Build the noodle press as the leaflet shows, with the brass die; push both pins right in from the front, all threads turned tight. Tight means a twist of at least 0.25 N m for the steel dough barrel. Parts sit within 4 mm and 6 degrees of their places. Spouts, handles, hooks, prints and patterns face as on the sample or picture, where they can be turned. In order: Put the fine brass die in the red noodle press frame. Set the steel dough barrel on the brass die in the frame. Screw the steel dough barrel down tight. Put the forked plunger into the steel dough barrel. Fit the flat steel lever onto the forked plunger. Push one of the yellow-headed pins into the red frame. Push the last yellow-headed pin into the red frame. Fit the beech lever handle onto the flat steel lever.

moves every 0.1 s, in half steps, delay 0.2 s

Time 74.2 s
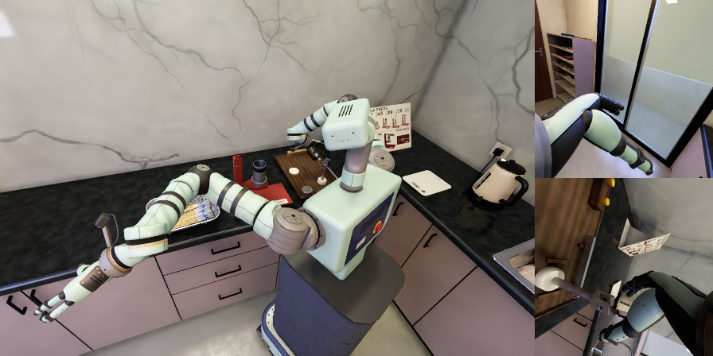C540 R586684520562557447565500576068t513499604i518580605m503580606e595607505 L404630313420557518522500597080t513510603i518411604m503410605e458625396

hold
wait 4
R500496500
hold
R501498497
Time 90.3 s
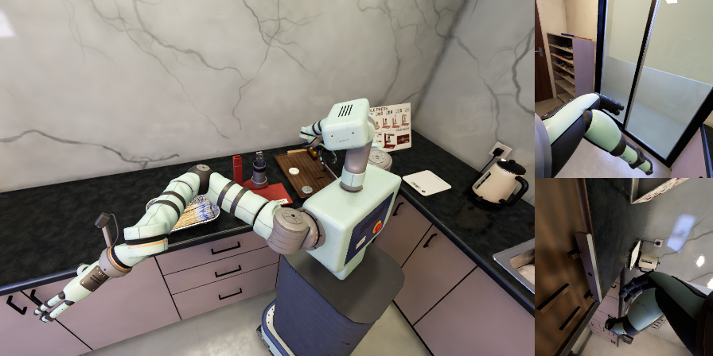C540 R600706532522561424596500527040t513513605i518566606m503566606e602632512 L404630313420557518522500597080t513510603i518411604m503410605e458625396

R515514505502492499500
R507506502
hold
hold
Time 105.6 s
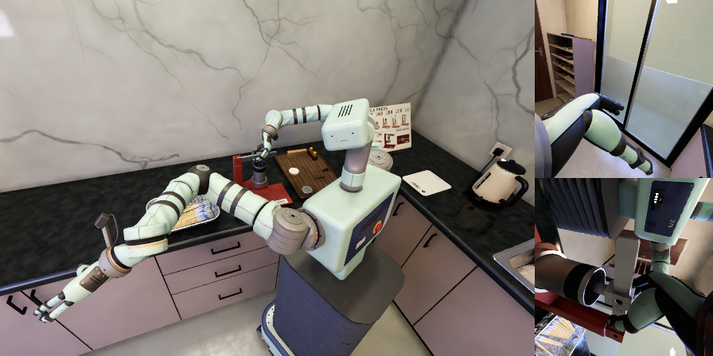C540 R495660478427562471534496406030t513518604i518560605m504561605e589618507 L404630313420557518522500597080t513510603i518411604m503410605e458625396

R508470504498502501500t500495500 L509448497490492514500m500505500
R505460507495506504500 L511430500488490519500t500495500i500505500m500505500
R495454517488514508500 L513412508483488525500t500495500i500505500m500505500
R487456528483522512500 L512402517480490528500t500495500i500505500m500505500
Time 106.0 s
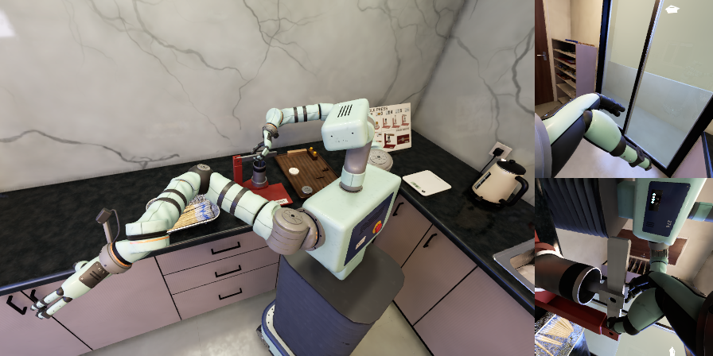C540 R496654479425560472532495405040t512513604i518566605m504565605e591616507 L405619312414550510517508598075t513505604i518417605m503416605e458625397

R479464542478534516500 L511402530479492529500t500495500i500505500m500505500
R471470551473542518500 L511406543479496529500t500495500i500505500m500505500
R474478563468546518500 L510412558479500529500t500495500i500505500m500505500e516534528
R479482571467548516500 L509422567478504527500t500495500i500505500m500505500
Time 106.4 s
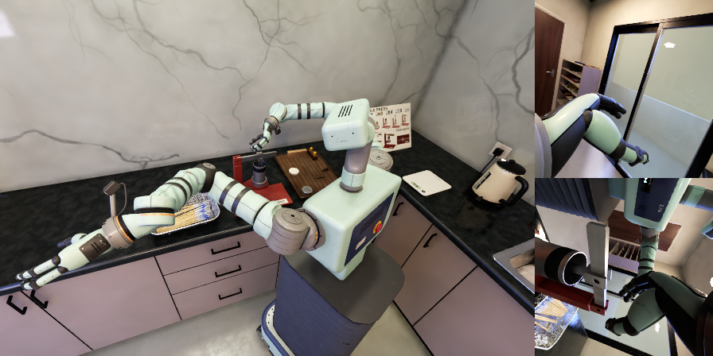C540 R491647486416550480514484402040t512513604i518566605m504565605e596620509 L406601317406535499508524597064t513499604i518423605m504422605e461628402

R484486580469548513500 L506432576478508527500t500495500i500505500m500505500
R492490586468550511500 L506440583479510525500t500495500i500505500m500505500
R501498591467550510500 L505452590482512521500t500495500i500505500m500505500
R509502597469550507500 L504464594483516519500t500495500i500505500m500505500
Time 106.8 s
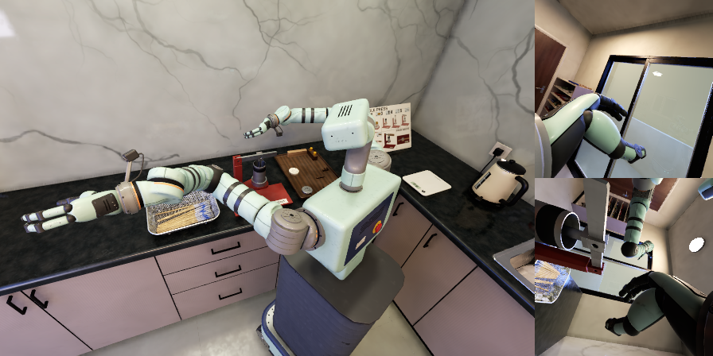C540 R486643503408538501483461409040t512513604i518566605m504565605e602629511 L408584332401515499505540591052t513493604i518429605m504428605e466636409

R518510598470548504500 L505474598483518517500t500495500i500505500m500505500
R526514595469548503500 L504484600483518517500t500496500i500505500m500505500
R531520593468546501500 L504494600484520514500t500496500i500505500m500505500
R536524589470544498500 L505502598484522510500t500496500i500505500m500505500
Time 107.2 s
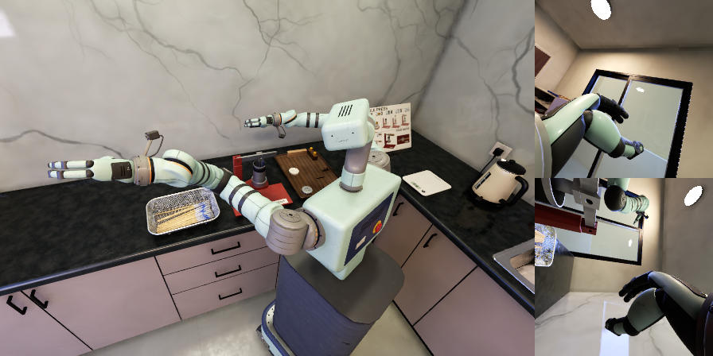C540 R490646528412539528453439437040t512513604i518566605m504565605e609637512 L408577357401501511509554583039t513487604i518436605m504434605e473645415

R543528584471542497500 L505510598486522507500t500496500i500505500m500505500
R549534582471542496500 L507518597487524507500t500496500i500505500m500505500
R554538578471540496500 L509526595489524504500t500496500i500505500m500505500
R556538573471538496500 L510532592488524502500t500496500i500505500m500505500e534558500
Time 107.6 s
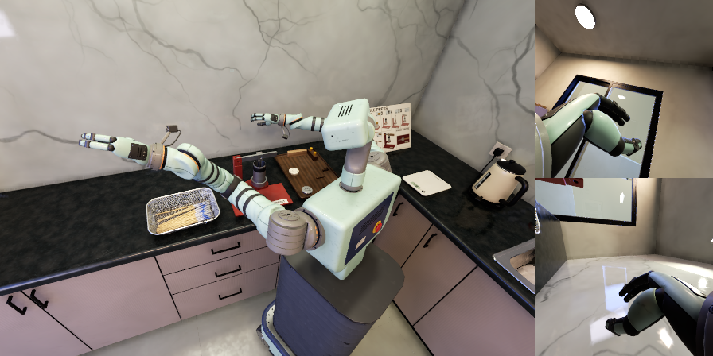C540 R497652545423547543438430466040t512513604i518566605m504565605e615644512 L409579377403497525517563576030t513483604i518441605m504440605e481656419

R560542568472538493500 L511538590490524501500t500496500i500505500m500505500e522570484
R565544562472538493500 L511546585489524500500t500496500i500506500m500505500e512578468
R568544554472536493500 L513552583490524497500t500495500i500506500m500505500e506578457
R571544549471534491500 L514556580490524495500t500495500i500506500m500505500e502576453
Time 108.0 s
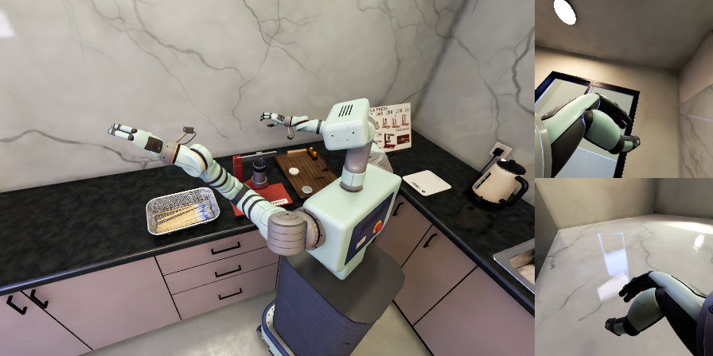C540 R513663564441563551430429505040t512513604i518566605m504565605e622650510 L413588401410499543530570565018t513478605i518448606m504447605e487670416

R576544545471534491500 L517560577491524493500t500495500i500506500m500505500e501570449
R579544542471534489500e525506493 L520564574491526493500t499495500i500506500m500505500e501566444
R582546534471534489500e525502493 L522566568491524493500t499495500m500505500e499560439
R584546527471532489500 L523570564492524490500t500495500i500503499m500505500e499556437
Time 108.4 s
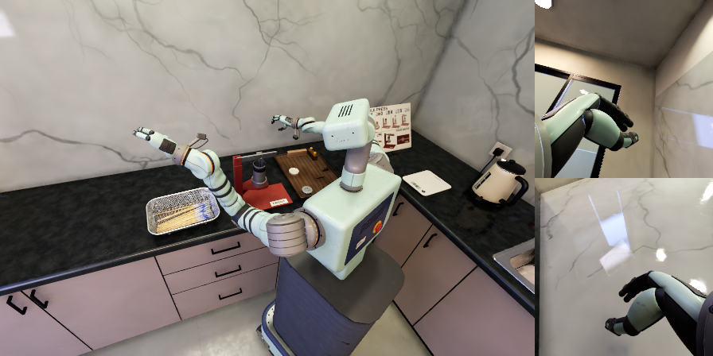C540 R528673573456575549430437535040t512513604i518566605m504565605e629651509 L416600418418505557542572555007t513473605i518454606m504452605e488685406

R586546520471532489500 L526574561492524488500t500495500m500504500e498550435
R586546516470530487500 L528576556492522488500t500495500e495544434
R588546509470530487500 L531578551493522486500t500494500e493538432
R590546502470530487500 L533580550494522483500t502486494i499510496m500505497e492532431
